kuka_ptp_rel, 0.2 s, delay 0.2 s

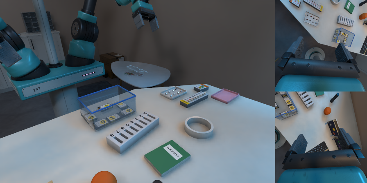R joints -3 16 115 -1 16 103, 600 -275 300, 54 31 -78, 83 -35 44, 94. L joints 2 3 142 -77 7 -106, 490 285 296, 55 -16 -82, 5 -97 22, 94. Camera 1059 -303 383, -66 60 -45, 68 73 -3

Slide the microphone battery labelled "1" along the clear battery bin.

L: PTP_REL {A1 -0.95, A2 0.67, A3 -0.42, A4 3.48, A5 -0.28, A6 2.30}
L: GRIP(48.9)
